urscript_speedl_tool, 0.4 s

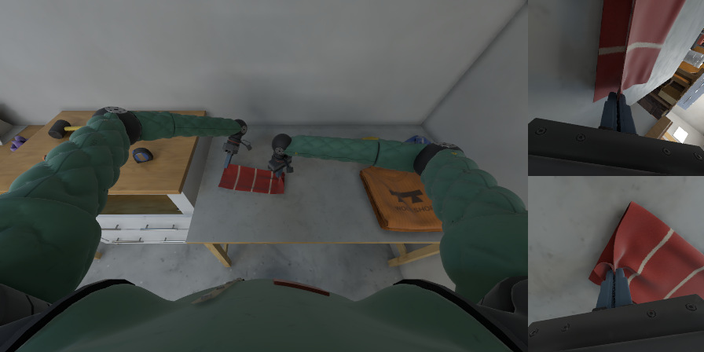R 74 716 543, -1 100 0, -79 0 -62, 2. L -201 722 607, -34 68 -65, -8 -71 -70, 2. Base. Head 0 53. Camera 1552, 0 80 60, 100 0 0

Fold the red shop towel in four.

speedl(in_tool([-0.002, 0.000, 0.002, 0.00, 0.00, 0.00]), a=5) # right
rq_move(255) # right
speedl(in_tool([-0.004, -0.003, -0.002, 0.00, 0.00, 0.00]), a=5) # left
rq_move(254) # left
set_base([0.000, 0.000, 0.000])
set_head([0.00, 0.00])
